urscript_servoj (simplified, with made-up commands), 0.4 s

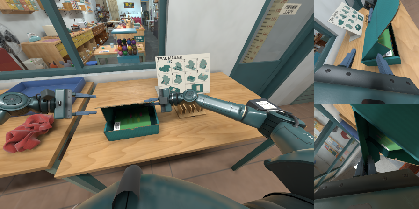R joints 56 48 -68 100 122 -28 68, 520 -48 149, 32 91 -27, -63 -1 -78, 8. L joints 58 66 -59 101 127 -46 -105, 509 192 188, 33 -84 -44, -74 6 -67, 60. Torso joints 337. Base. Head -11 41. Camera 112 -17 493, 74 -15 -66, -20 -98 0
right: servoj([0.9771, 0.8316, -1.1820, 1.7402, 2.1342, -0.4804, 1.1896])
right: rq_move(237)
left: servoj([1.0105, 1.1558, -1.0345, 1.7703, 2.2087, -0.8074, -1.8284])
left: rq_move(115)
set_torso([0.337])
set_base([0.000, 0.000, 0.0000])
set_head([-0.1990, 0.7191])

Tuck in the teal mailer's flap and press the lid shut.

right: servoj([0.9640, 0.8293, -1.1696, 1.7398, 2.1459, -0.4762, 1.1727])
right: rq_move(255)
left: servoj([1.4537, 0.9847, -1.1898, 1.8888, 1.7659, -1.1442, -0.9245])
left: rq_move(89)
set_base([0.000, 0.000, 0.0001])
set_head([-0.1979, 0.7187])
